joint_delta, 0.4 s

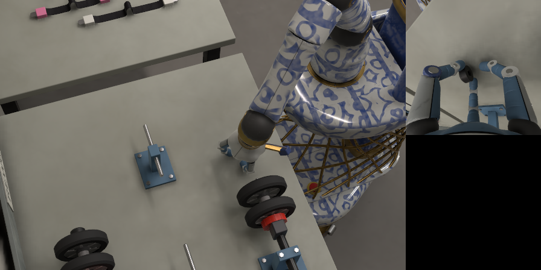R joints -30 24 2 117 -14 46 15, 404 161 20, -1 -20 -98, 89 45 -10, 34, tips 0 -27 147, 19 10 145, -23 13 146. Torso joints 442. Base. Camera 809 806 1537, -20 -43 -88, -93 37 3

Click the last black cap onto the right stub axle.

R500502501499501499500483t500506498i497499499m506496498 B500500500
